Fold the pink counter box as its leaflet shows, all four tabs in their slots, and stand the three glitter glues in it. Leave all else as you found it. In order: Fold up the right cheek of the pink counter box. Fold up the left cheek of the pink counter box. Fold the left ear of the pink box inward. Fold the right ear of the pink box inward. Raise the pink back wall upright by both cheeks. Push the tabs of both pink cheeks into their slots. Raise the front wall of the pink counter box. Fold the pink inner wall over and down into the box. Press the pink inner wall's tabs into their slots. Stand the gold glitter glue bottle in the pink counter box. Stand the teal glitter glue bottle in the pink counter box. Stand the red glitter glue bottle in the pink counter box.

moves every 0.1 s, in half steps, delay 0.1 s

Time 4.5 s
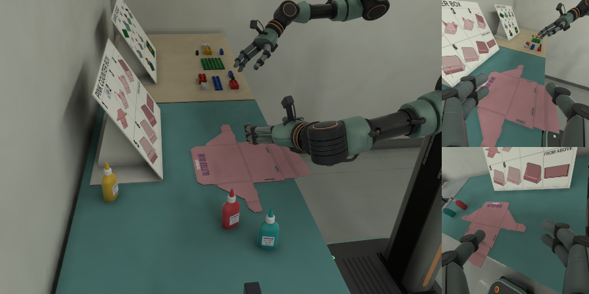C532 R524622572447564444453533582079t500447646i512543645m488543645e633581620 L531622472467538586591489540080t500553646i512455646m488455646e625582443

R480500459520506465500t500509499i500488486m500488486 L494522550480506479500t500492500i500513485m500513485
R480502459520504465500t500509495i500496493m500496493 L495520548480506479500t500491496i500510488m500510488
R478504458518504464500t500509491i500497495m500497495 L496518546480504479500t500491492i500504493m500504493
R480506459518504464500t500510488i500498498m500498498 L495516541479502481500t500491489i500502498m500502498
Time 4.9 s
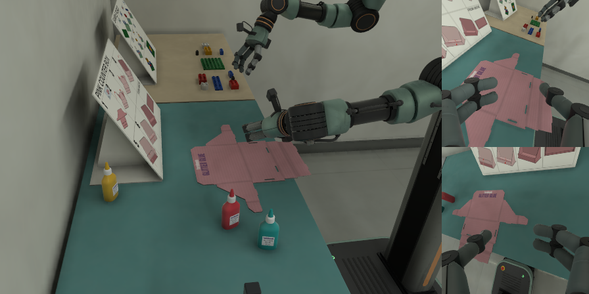C532 R520624563464582456465532588056t500459641i512532632m488532632e619586602 L529627483477555581590481539055t500542642i512469631m488469631e620581451

R480506459518504464500t500512491i500499499m500499499 L494512538478500483500t500489489
R481510461517504466500t500511498i500493497m500493497 L495508536478500483500t500490498i500505499m500505499
R482514462519504467500t500499500i500499500m500499500 L494506534475498483500t500502503i500501500m500501500
R483520465519504467500t500498497 L494502531477498484500t500501498
